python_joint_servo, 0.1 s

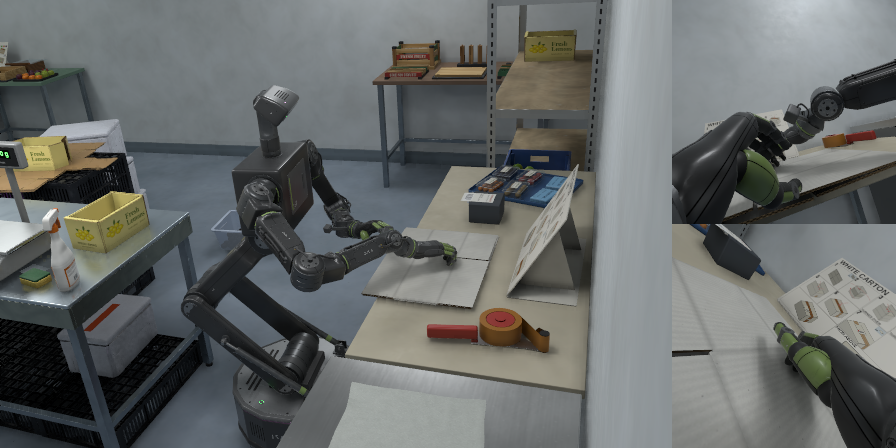R joints 61 41 -75 99 39 -36 35, 574 -75 801, 30 21 -93, 75 54 37, 0, tips 64 96 80, 23 81 105, 6 82 110, -14 79 106, -31 68 91. L joints 12 29 -61 126 -61 -35 99, 386 -52 856, 61 -66 -43, -55 4 -84, 41, tips 15 -19 124, 21 -74 125, 4 -74 125, -13 -75 122, -28 -77 109. Torso joints 314. Base. Camera 865 -1900 1845, -29 86 -42, 96 28 -9
right.servo_j([1.069, 0.719, -1.303, 1.726, 0.682, -0.624, 0.604])
right.gripper.move(0.000)
right.move_thumb(0.064, 0.096, 0.080)
right.move_index(0.023, 0.081, 0.105)
right.move_middle(0.006, 0.082, 0.110)
right.move_ring(-0.014, 0.079, 0.106)
right.move_little(-0.031, 0.068, 0.091)
left.servo_j([0.203, 0.507, -1.068, 2.197, -1.066, -0.604, 1.720])
left.gripper.move(0.041)
left.move_thumb(0.015, -0.019, 0.124)
left.move_index(0.021, -0.074, 0.125)
left.move_middle(0.004, -0.074, 0.125)
left.move_ring(-0.013, -0.075, 0.122)
left.move_little(-0.028, -0.077, 0.109)
torso.move(0.314)
base.move(0.000, 0.000, 0.000)

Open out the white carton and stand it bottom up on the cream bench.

right.servo_j([1.060, 0.715, -1.322, 1.711, 0.698, -0.630, 0.595])
right.move_middle(0.006, 0.070, 0.111)
left.servo_j([0.418, 0.554, -1.203, 2.274, -0.619, -0.860, 1.606])
left.gripper.move(0.040)
left.move_thumb(0.015, -0.018, 0.124)
left.move_index(0.021, -0.075, 0.125)
left.move_little(-0.028, -0.077, 0.110)
